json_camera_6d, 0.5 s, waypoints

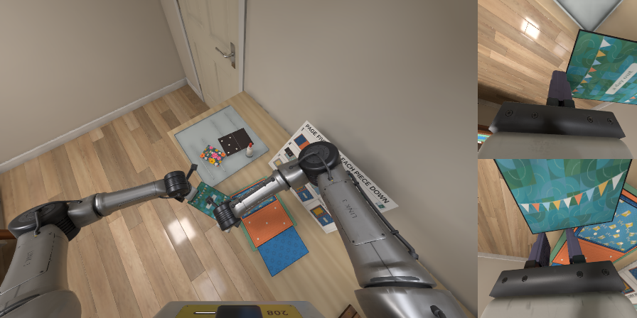R -37 256 681, 1 40 91, 48 -80 35, 30. L -222 158 723, -1 40 91, 87 45 -19, 0. Base. Head 0 66. Camera 802, 0 -41 -91
{"right": {"position": [-0.037, 0.256, 0.681], "rotation": [-0.875, -0.437, 0.207, 0.483, -0.803, 0.348], "gripper": 0.030}, "left": {"position": [-0.222, 0.158, 0.723], "rotation": [0.486, -0.797, 0.358, 0.874, 0.448, -0.189], "gripper": 0.000}, "base": [0.000, 0.000, 0.000], "head": [-0.001, 1.149]}

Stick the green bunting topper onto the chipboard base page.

{"right": {"position": [-0.054, 0.339, 0.667], "rotation": [-0.725, -0.627, 0.285, 0.689, -0.663, 0.293], "gripper": 0.030}, "left": {"position": [-0.202, 0.204, 0.726], "rotation": [0.690, -0.660, 0.298, 0.724, 0.629, -0.284], "gripper": 0.000}, "base": [0.000, 0.000, 0.000], "head": [-0.002, 1.149]}
